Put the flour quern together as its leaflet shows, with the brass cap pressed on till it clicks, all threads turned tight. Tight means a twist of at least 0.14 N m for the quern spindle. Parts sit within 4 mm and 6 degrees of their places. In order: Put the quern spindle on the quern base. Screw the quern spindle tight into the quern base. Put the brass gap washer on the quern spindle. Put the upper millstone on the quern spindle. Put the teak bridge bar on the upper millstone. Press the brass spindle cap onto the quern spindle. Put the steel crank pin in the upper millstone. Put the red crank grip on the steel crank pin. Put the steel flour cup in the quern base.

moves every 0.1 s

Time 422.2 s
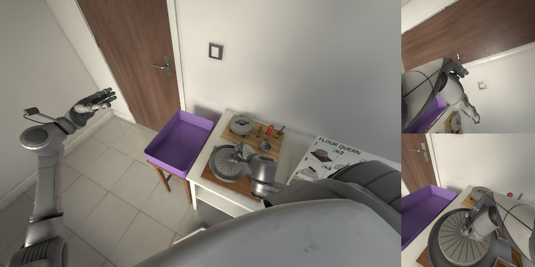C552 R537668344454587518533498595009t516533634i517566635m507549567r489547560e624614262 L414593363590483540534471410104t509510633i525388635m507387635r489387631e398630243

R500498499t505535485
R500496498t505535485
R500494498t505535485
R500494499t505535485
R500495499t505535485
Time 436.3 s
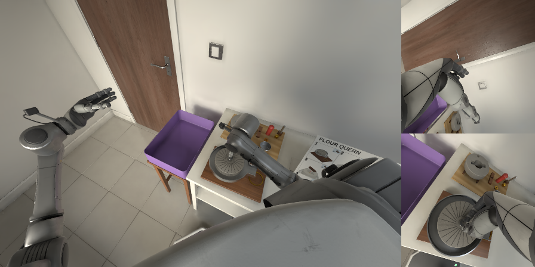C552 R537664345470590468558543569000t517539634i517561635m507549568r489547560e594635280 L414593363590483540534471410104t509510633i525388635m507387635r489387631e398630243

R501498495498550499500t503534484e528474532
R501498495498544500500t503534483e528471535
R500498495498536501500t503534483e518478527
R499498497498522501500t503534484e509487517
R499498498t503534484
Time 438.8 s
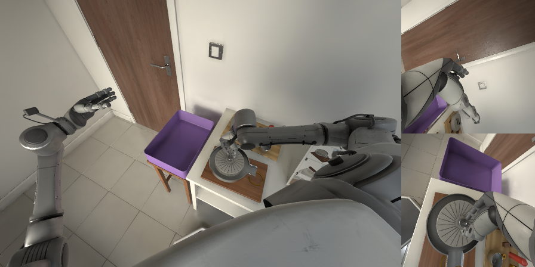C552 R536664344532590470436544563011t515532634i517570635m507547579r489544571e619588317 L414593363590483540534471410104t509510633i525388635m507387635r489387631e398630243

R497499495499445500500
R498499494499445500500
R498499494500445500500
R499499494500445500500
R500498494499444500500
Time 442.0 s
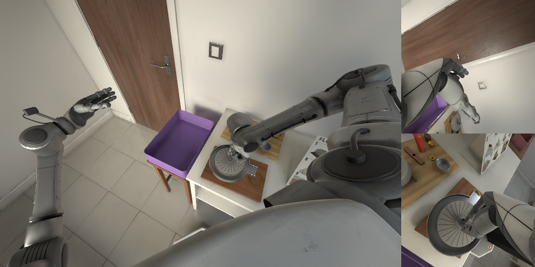C552 R537664343459590515584544469000t517538634i518562635m507547578r489544569e609565336 L414592363590483540534471410104t509510633i525388635m507387635r489387631e398630243

R499499498500512500500t504534484i506468483m500500497r500500497
R499499497501526500500t504533484m500500497r500500497
R498499496501540501500t504533484m500500497r500500497
R496499496500550501500t504533484m500500497r500501497
R496499497500555501500t504533484m500500497r500501497
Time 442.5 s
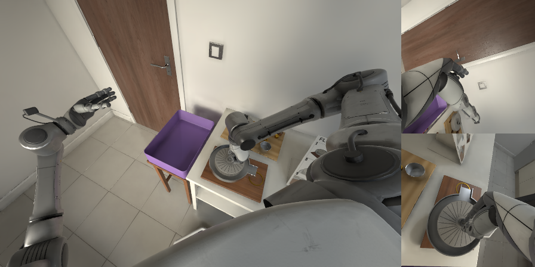C552 R537664343473590534557543431000t517539633i517561635m507547573r489544564e609568336 L414592363590483540534471410104t509510633i525388635m507387635r489387631e398630243

R495499498501556501500t504533484m500500497r500501497
R495499499501556501500t504533484m500500497
R495500500501556501500t504533484m500500497r500501498
R495500501501556501500t504533484m500501498
R496499502502556501500t504533484m500501498r500502499
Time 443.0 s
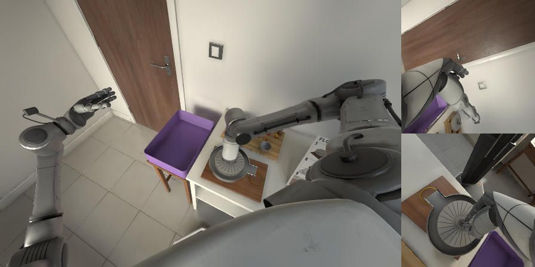C552 R536664343515590540471543415000t517539633i518561635m507548569r489546561e611573333 L414592363590483540534471410104t509510633i525388635m507387635r489387631e398630243

R497499502502556501500t504533484
R497499503502556501500t504533484
R498499504501556500500t504533484
R499499504501556500500t504533484
R500500504502556499500t504533484
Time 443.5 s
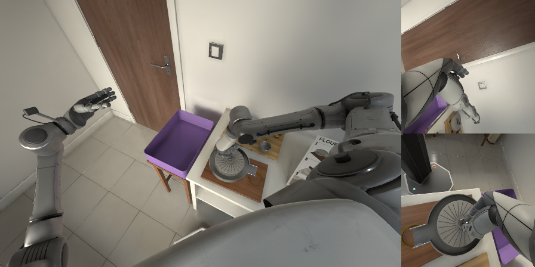C552 R536664344542590508412543480000t517539633i518561635m507548568r489547560e615578326 L414592363590483540534471410104t509510633i525388635m507387635r489387631e398630243

R501499504502556499500t504533484
R502499504501556499500t504533484
R503499503501556499500t504533484
R503499502501556499500t504533484e503516486
R504499502500556499500t504533484
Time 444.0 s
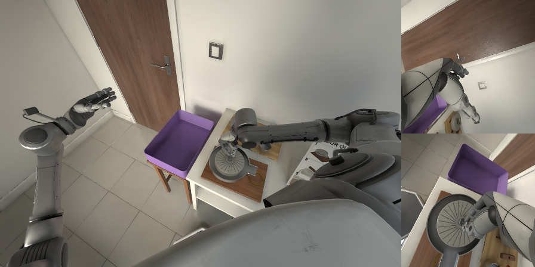C552 R536664344529590468437543565000t517539633i518561635m507548568r489547560e620586317 L414592363590483540534471410104t509510633i525388635m507387635r489387631e398630243

R504499501500556499500t504533484
R505499500500556499500t504533484
R505499499500556499500t504533484
R505500498499556499500t504533484
R504499497499556499500t504533484
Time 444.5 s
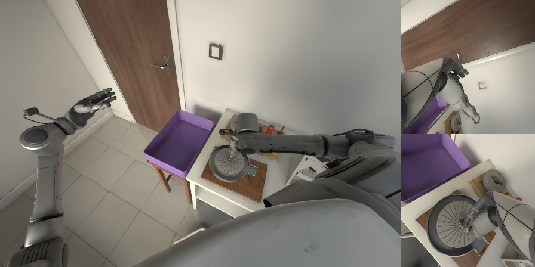C552 R537665345488590459523543587000t517539634i518561635m507548568r489547560e620599308 L414593363590483540534471410104t509510633i525388635m507387635r489387631e398630243

R504499496499556499500t504533484e487529487
R503499495499555500500t504534484e484530487
R502499495498554500500t504534484e480533485
R501499495498548500500t504534484e479532485
R500499496499538500500t504534484e480526488
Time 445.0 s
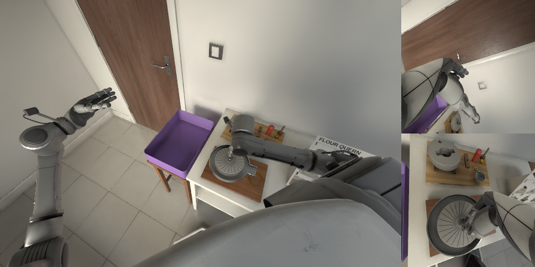C552 R537664344458590486585544530000t517539634i518561635m507548568r489547560e612615298 L414593363590483540534471410104t509510633i525388635m507387635r489387631e398630243

R500499497499522500500t504534484e487515494
Rt505534484
Rt505534484
R500499499500500501500t505534484
Rt505534484
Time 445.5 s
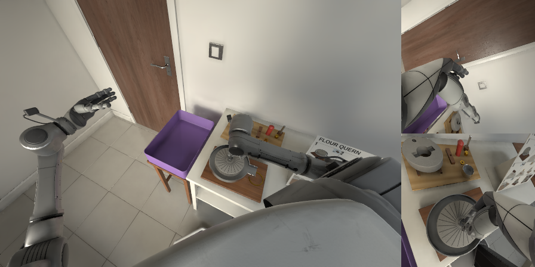C552 R537665344457590494589543512000t517539634i518561635m507548568r489547560e609619297 L414593363590483540534471410104t509510633i525388635m507387635r489387631e398630243

Rt505534484i506469484
Rt504527488i505475488
R500499499499498501500t501511496i501490496
R500499499500497501500t500499500i501500500
R500499499500495501500i500501500
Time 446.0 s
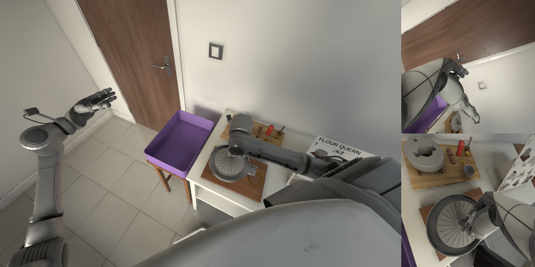C552 R537665344457590493589543514002t516538634i517562635m507548568r489547560e609618297 L414593363590483540534471410104t509510633i525388635m507387635r489387631e398630243

R500499499500492501500
R500499500500483501500t500500499i500500499
R499499501500473500500t500498500i500502500
R499499503500461500500t499495500i499505500m500500502r500499503
R498499503500451500500t499495500i499507500m500497505r500499505e517467521
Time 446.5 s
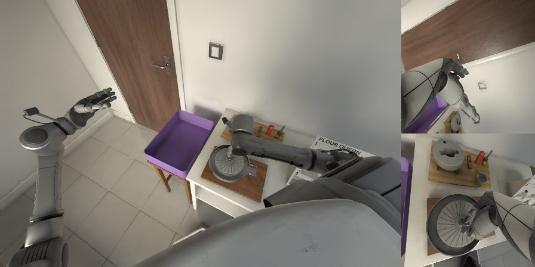C552 R537665344463590477577543547007t516534634i517566635m507548568r489547561e614611301 L414593363590483540534471410104t509510633i525388635m507387635r489387631e398630243

R497499503500446501500i499505500m500499507r500499506
R497498502500444501500t500499501i500502501m500500504r500499506
R496498501500444501500i500499501m500500502r500498505
R496498500500445500500m500500502r500498504
R496499500500445500500
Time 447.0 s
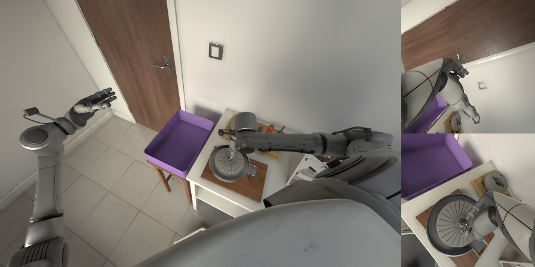C552 R537665344500590456502544590011t515531635i517570636m507546575r489544570e619595311 L414593363590483540534471410104t509510633i525388635m507387635r489387631e398630243

R495499499500445501500m500500502
R495499498500445501500m500500502
R496498496500445501500m500500502
R496498495500445501500m500500502
R496499494499445501500m499500502
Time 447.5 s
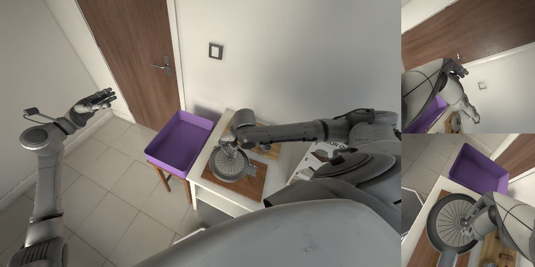C552 R536665344537590477425544550011t515531635i517570636m507546578r489543571e619585319 L414593363590483540534471410104t509510633i525388635m507387635r489387631e398630243

R498499494499444500500m499500502
R498499494499445500500m500501502
R499499494499445500500
R500499494500445500500
R501498494500445500500
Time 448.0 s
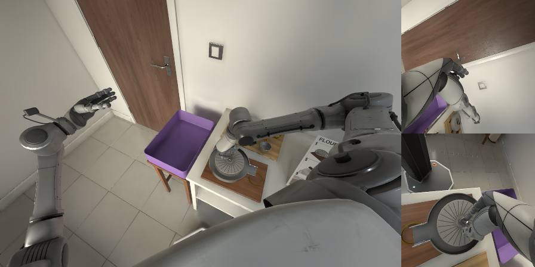C552 R536665344540590519418544463011t515531635i517569636m507547580r489543571e614577328 L414593363590483540534471410104t509510633i525388635m507387635r489387631e398630243

R502498494499445500500
R503499495499444499500
R504499496499444499500
R504499497499445499500
R504499498500445499500
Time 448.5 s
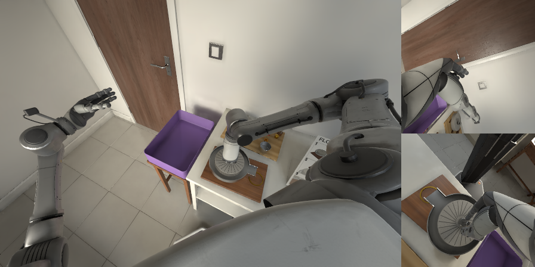C552 R536664343505590544488544411011t515531635i517569636m507547580r489543571e611571333 L414593363590483540534471410104t509510633i525388635m507387635r489387631e398630243

R504499499500445499500
R504499500500445499500
R504499500500445500500e494489507
R504499501500446500500
R503499502500453499500
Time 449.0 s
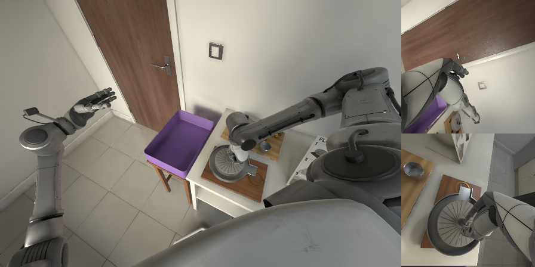C552 R537664343466590528568544442011t515531635i517569636m507547580r489543571e609566336 L414593363590483540534471410104t509510633i525388635m507387635r489387631e398630243

R502499501500463499500
R500499500500478500500
hold
hold
hold
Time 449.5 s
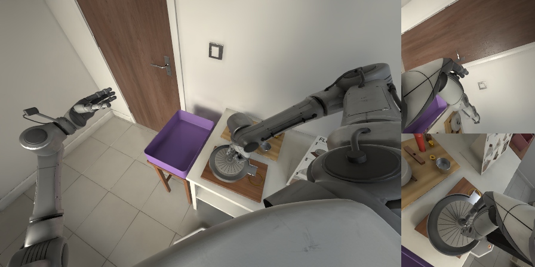C552 R537664343458590514584544470011t515531635i517569636m507547580r489543571e609564336 L414593363590483540534471410104t509510633i525388635m507387635r489387631e398630243

Rt501505500i500495500
Rt501506500i500494500
Rt501506500i501493500
Rt501506500i501493500
R500499499t500501499i500497499
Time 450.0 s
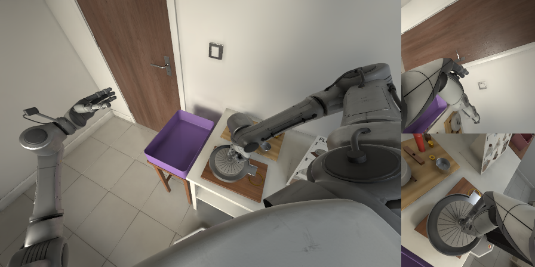C552 R537664343458590515584544469003t516537635i517564637m507547580r489543571e609564336 L414593363590483540534471410104t509510633i525388635m507387635r489387631e398630243

Rt501513495i502486494m500500499r500500499
Rt503527489i505473488m500500496r500500497
Rt504536483i507464481
R500499498501506500500t504535483m500500497r500500497
R499499497501518500500t504535483i507466482m500500497r500500497
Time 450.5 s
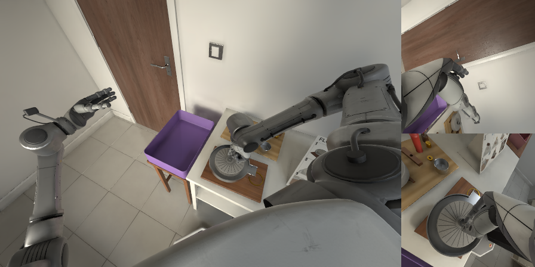C552 R537665343460590518583544464000t517538634i518561635m507547576r489544567e609564336 L414593363590483540534471410104t509510633i525388635m507387635r489387631e398630243

R498499497500533501500t504535483m500500497r500500497
R497499496500546501500t504535483m500500497r500500497
R496499497501553501500t504535483i507467482m500500497r500501497
R495499497501556501500t504534483m500500497r500501497
R495499498501556501500t504534483m500500497
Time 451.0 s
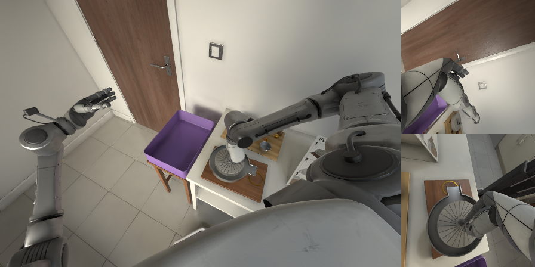C552 R537665343489590542526543413000t517539634i517561635m507548571r489544562e609569335 L414593363590483540534471410104t509510633i525388635m507387635r489387631e398630243

R495499499501556502500t504534484m500500497r500501498
R495499500501556502500t504534484m500501497
R496499501502556501500t504534483r499501499
R496499502502556500500t504534483r499501499
R497499503502556500500t504534483
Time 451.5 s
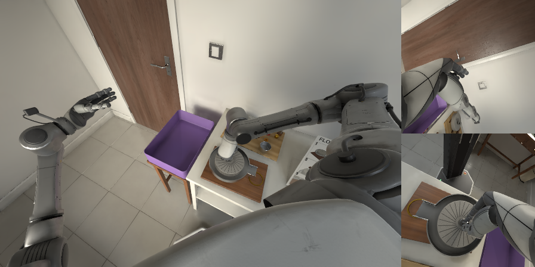C552 R536665343530590531440543433000t517539634i517561635m507549568r489546560e612574331 L414593363590483540534471410104t509510633i525388635m507387635r489387631e398630243

R498499504502557501500t504534483
R499499504502556500500t504534483
R500499504502556500500t504534484
R501499504502556499500t504534484
R502499504502556499500t504534484
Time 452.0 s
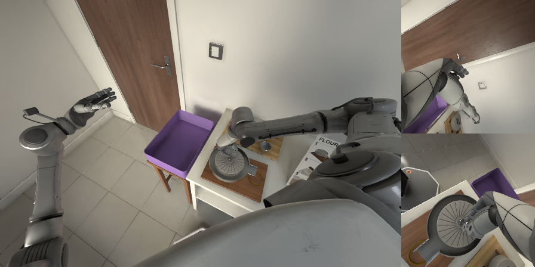C552 R536665344542590490411543517000t517539634i517561635m507549568r488546560e617580324 L414593363590483540534471410104t509510633i525388635m507387635r489387631e398630243

R503499504501556498500t504534484
R504499503501556498500t504534484
R504499502501556498500t504534484
R505499501500556499500t504534484
R505499500500556499500t504534483e499519487
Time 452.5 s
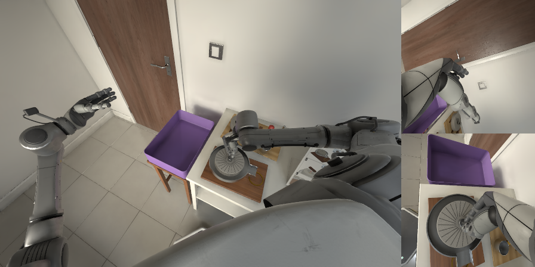C552 R537665345513590459468543585000t517539634i517561635m507549568r488546560e621589314 L414593363590483540534471410104t509510633i525388635m507387635r489387631e398630243

R505499499500555498500t504534484
R505499498499556498500t504534484
R505499497499556499500t504534483
R505499496499556500500t504534483
R504499495499556500500t504535483e486530486
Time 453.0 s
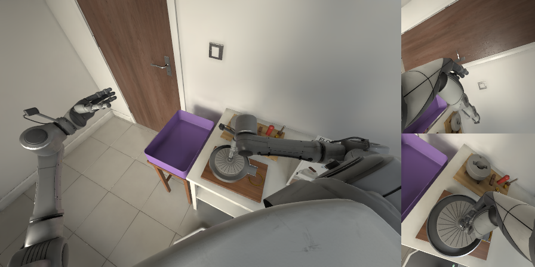C552 R537665344472590467556543571000t517538634i517561635m507549568r488546560e619603305 L414593363590483540534471410104t509510633i525388635m507387635r489387631e398630243

R503499495498556500500t505535483
R502499495498551500500t505535483
R501499495498543500500t505535483
R500499496499530500500t505535483
R500499497499515500500t505535483
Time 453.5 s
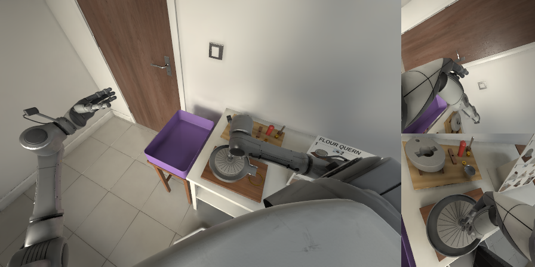C552 R537665344457590495589543513000t517539634i517561635m507549568r488546560e610618297 L414593363590483540534471410104t509510633i525388635m507387635r489387631e398630243

Rt505535483
Rt505535483
Rt505535483
R500499499500498502500t502520493i503481492
R500499499500497502500t500502500i500498500
R500499499500495501500t500499500i500501500
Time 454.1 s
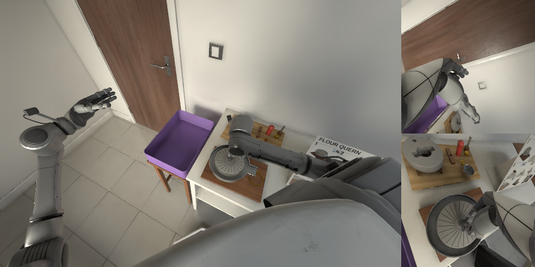C552 R537665344457590494589543513002t516537634i517561635m507549568r488546560e609618297 L414593363590483540534471410104t509510633i525388635m507387635r489387631e398630243

R500499499499494501500
R499499500499489501500t500500499i500500499e507490508
R499499501500478501500i500501499
R499499501500466500500t500497500i500504500
R498499502500455500500t499494500i499507500m500498504r500498505
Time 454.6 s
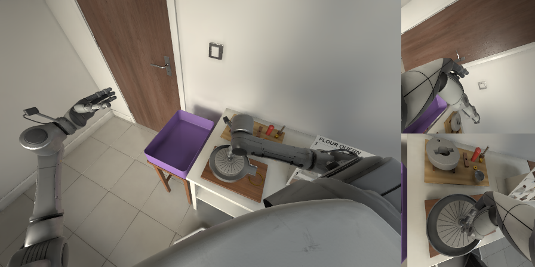C552 R537665344461590480580544540005t516535634i517564635m507549568r488546560e614612301 L414593363590483540534471410104t509510633i525388635m507387635r489387631e398630243

R497498503500448501500t499495500i499507500m500499504r500499506
R497498503500445501500t500498500i499503500m500499508r501499506e514466520
R497498502501444501500m499500505r501499506
R496499501501444501500
R496499500500445501500m500500502r500499503
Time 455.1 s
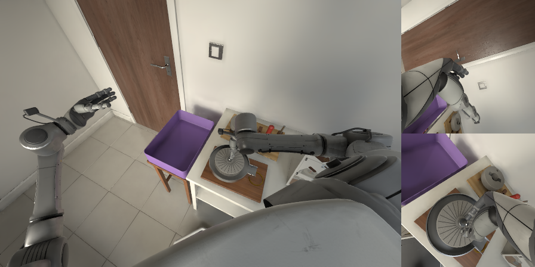C552 R537665344495590457511544589012t515531634i516570635m507547576r489544569e619596310 L414593363590483540534471410104t509510633i525388635m507387635r489387631e398630243

R495498499500445501500m500500502r500500502
R495498498500445501500m500500502
R495499497500445501500m500500502
R496499496500445500500m500500502
R496498495500445500500m500500502
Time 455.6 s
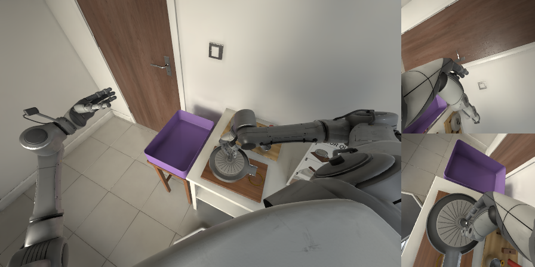C552 R536665344535590473430544557011t515531634i516570635m507547579r489544571e619585319 L414593363590483540534471410104t509510633i525388635m507387635r489387631e398630243

R497498495500445501500
R498499495499445501500
R499499494499445500500
R499498494499445500500
R500499494499445500500
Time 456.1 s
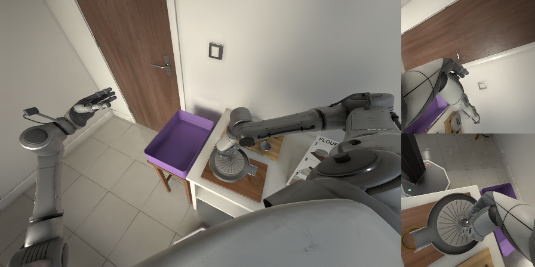C552 R536665344542590514415544472011t515531634i516570635m507546580r489544571e615577327 L414593363590483540534471410104t509510633i525388635m507387635r489387631e398630243

R502499494500445500500
R503499494500444500500
R503499495499444499500
R503499496499445499500
R504499497500445499500
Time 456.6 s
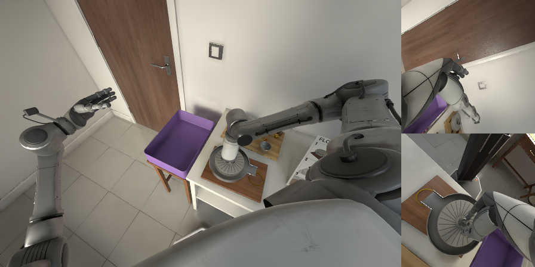C552 R536665343510590543479544413011t515531634i516570635m507546580r489544571e611572333 L414593363590483540534471410104t509510633i525388635m507387635r489387631e398630243

R505499499500445499500e492489510
R504499500500445499500
R504499500500445499500
R504499501500445499500
R503499502500449500500
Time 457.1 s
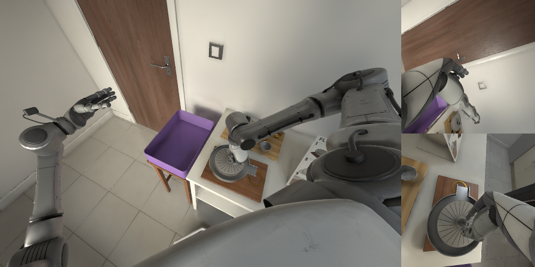C552 R537665343469590532563544436011t515531634i516570635m507546580r489544571e609566336 L414592363590483540534471410104t509510633i525388635m507387635r489387631e398630243

R502499502500457500500
R501499501500470500500
R500499499501485499500
hold
R500499498500500500500
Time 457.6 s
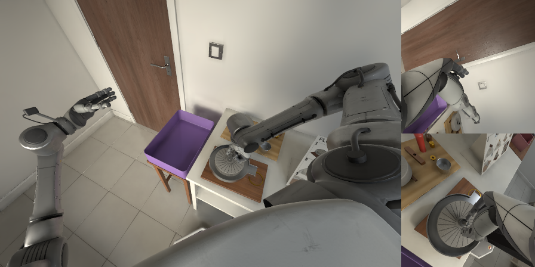C552 R537665343459590515585544470011t515531634i516570635m507546580r489544571e609564336 L414592363590483540534471410104t509510633i525388635m507387635r489387631e398630243

R500499499
hold
Rt500502500i500498500
Rt501504500i501496500
hold
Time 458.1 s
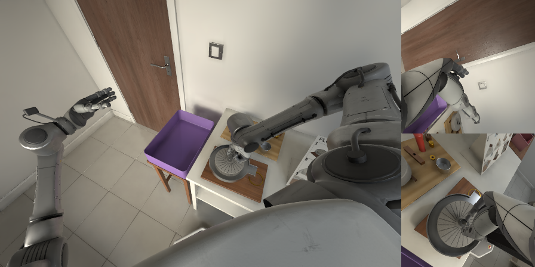C552 R537665343458590514585544470007t516534634i517568635m507546580r489544571e609564336 L414592363590483540534471410104t509510633i525388635m507387635r489387631e398630243

Rt500504500i500496500
Rt501503500i500496500
Rt500503500i500496500
Rt500499500i501496500
Rt500504499i500496499
Rt502518494i503483493m500500498r500500498
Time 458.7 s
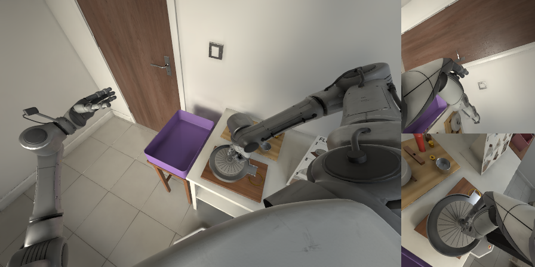C552 R537665343459590514585544470002t516536634i517563635m507547580r489544571e609564336 L414592363590483540534471410104t509510633i525388635m507387635r489387631e398630243

Rt503531487i505472486m500500496r500500497
R499499498500506500500t504534484i506468483r500500497
R499499498501519500500t504534484m500500497r500500497
R498499497501534500500t504533484m500500497r500500497
R497499497500546501500t504533484m500500497r500500497
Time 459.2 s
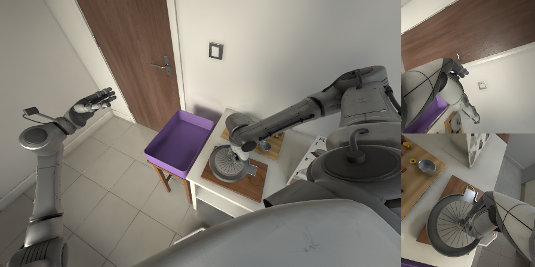C552 R537665343467590528570543443000t517539633i518561635m507547574r489544566e608566337 L414592363590483540534471410104t509510633i525388635m507387635r489387631e398630243

R496499497500553501500t504533484m500500497r500500497
R496499498501556501500t504533484m500500497r500501497
R495499498501557501500t504533484m500500497r500501497
R495500499501557501500t504533484m500500497r500501497
R495499501501557501500t504533484m500501497
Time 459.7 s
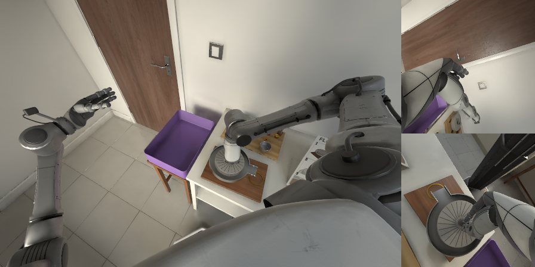C552 R536665343507590543489543411000t517539633i518561635m507547569r489545561e609571334 L414592363590483540534471410104t509510633i525388635m507387635r489387631e398630243

R496499502501556501500t504533484r500501498
R497500502502556501500t504533484m500501499r499502499
R497499503502556501500t504533484
R498499504502556501500t504533484
R499499504502556500500t504533484
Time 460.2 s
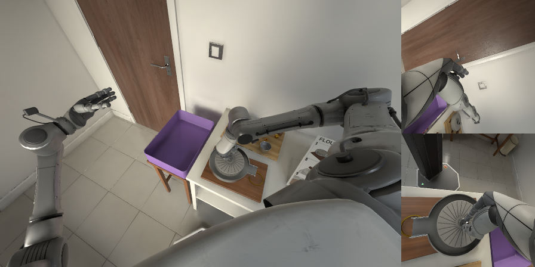C552 R536665344540590517418543463000t517539633i518561635m507548568r488547560e614576329 L414592363590483540534471410104t509510633i525388635m507387635r489387631e398630243

R500499504502557500500t504533484
R501500504501557500500t504533484
R502499504501556499500t504533484e507513486
R503499503501556499500t504533484e506514486
R503500503501556499500t505533484
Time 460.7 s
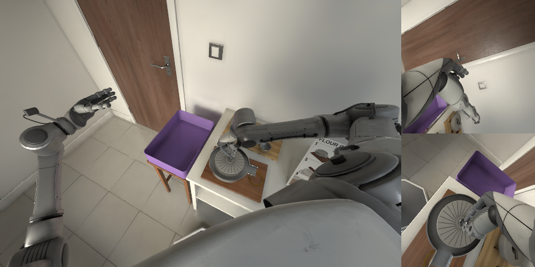C552 R536665344535590474426543551000t517539633i518561635m507548568r488547560e618582321 L414593363590483540534471410104t509510633i525388635m507387635r489387631e398630243

R504499502501556498500t505533484
R505499501501556498500t505533484
R505499500500556499500t505533484
R505499499500556499500t505533484
R505500498499556499500t505533484
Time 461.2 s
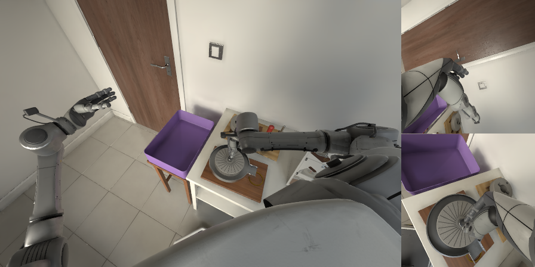C552 R537665344496590457505543590000t517539633i519561635m507548568r488547560e621593311 L414593363590483540534471410104t509510633i525388635m507387635r489387631e398630243

R504499497499556499500t505533484
R504499496499556499500t505533484e489528487
R503499496499556499500t505533484e486529487
R502499495499556499500t505533484e482532486
R502499495499552500500t505533484i505470484e480533485
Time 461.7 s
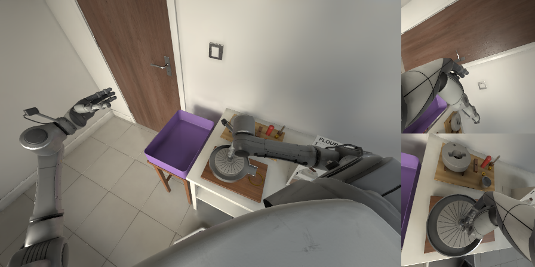C552 R537665344461590481579543543000t517539633i519561635m507548568r488547560e616609302 L414593363590483540534471410104t509510633i525388635m507387635r489387631e398630243

R501499495499543500500t505533484e481529487
R500499497499530500500t505533484e484520491
R500499498499515500500t506533484
Rt506533484
Rt506533484
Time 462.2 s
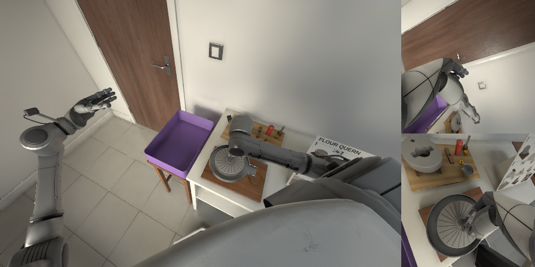C552 R537665344457590495590543511000t517539633i518561635m507548568r488547560e610618297 L414593363590483540534471410104t509510633i525388635m507387635r489387631e398630243

Rt506533484
R500499499499499501500t503519493i503482493
R500499499499498501500t500502500i500498500
R500499499500496501500t500499500i500501500
R500500499500494501500
R500500499500492501500t500500499i500500499
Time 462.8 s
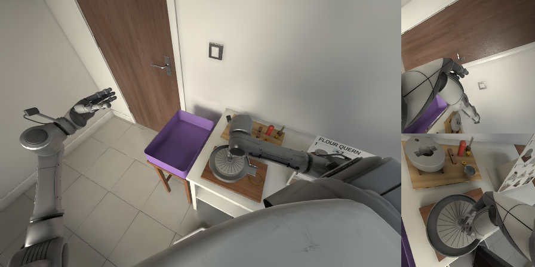C552 R537665344458590492589543516003t516536634i518563635m507548568r488547560e610617298 L414593363590483540534471410104t509510633i525388635m507387635r489387631e398630243

R500499500500489501500i500501499
R500499500500484501500t499497500i499504500
R499499501500476500500t499492500i499510501m500501504r500498505
R499499502501468499500t498488500i499514501m500499505r501497507
R498501502504461499500t498492500i499509500m500499508r501497507e513476515
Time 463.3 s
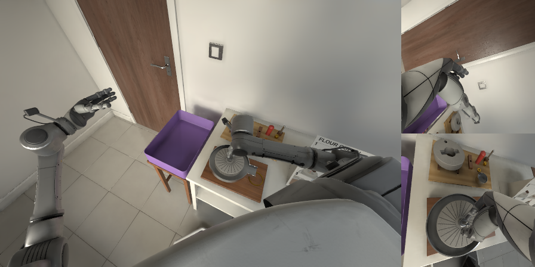C552 R537665344463590478577543547016t515528634i517573635m507548571r489545565e614610302 L414593363590483540534471410104t509510633i525388635m507387635r489387631e398630243

R498503501507458499500m500500505r500499506
R498503500509458500500m499500506
R498503499509458501500m499500502
R498504498510458502500m500500502r500500501
R498505498509458504500m500500502e518474498
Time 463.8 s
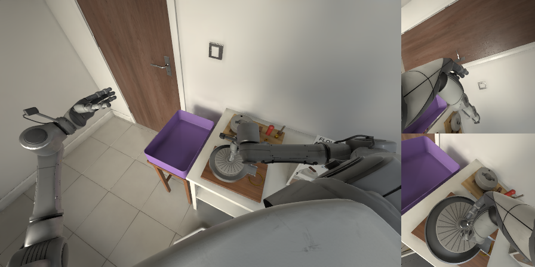C552 R537668344485594471521532592022t514524634i516577635m507547578r489544571e622598304 L414592363590483540534471410104t509510633i525388635m507387635r489387631e398630243

R499505499508458506500e518471499
R499504499508458508500e517469500
R499504499507458509500
R500504498505461509500
R500504499503467508500
